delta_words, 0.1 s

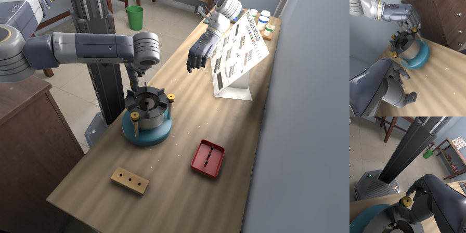R -105 479 535, 0 100 0, -40 0 92, 19, tips 15 23 124, 15 71 125, 6 43 74, -10 40 66, -21 39 60. L 125 458 636, 0 100 0, 66 0 75, 21, tips 15 -22 125, 15 -72 125, 7 -43 74, -10 -40 66, -21 -39 60. Base. Camera 649, 8 77 63, 100 -10 0

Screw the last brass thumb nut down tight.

R right 0 tipaway 0 close 7t500505500i500496500m500500501r500500500l500500500 L right 0t500500500i500500500m500500500r500500500l500500500 B500500500
